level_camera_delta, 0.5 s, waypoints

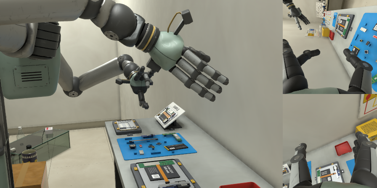R 149 110 767, 85 50 15, -2 33 -95, 126, tips 0 -75 145, 23 74 147, 0 74 147, -23 74 147. L 12 256 1245, 25 25 -93, -12 97 23, 61, tips 0 47 144, 23 -102 130, 0 -32 133, -23 -102 130. Base. Camera 1298, -1 20 98, 100 4 0

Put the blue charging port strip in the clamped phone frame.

R500500500 L494531500542545458471t500481485i500500500m500510497r500500500 B500500500
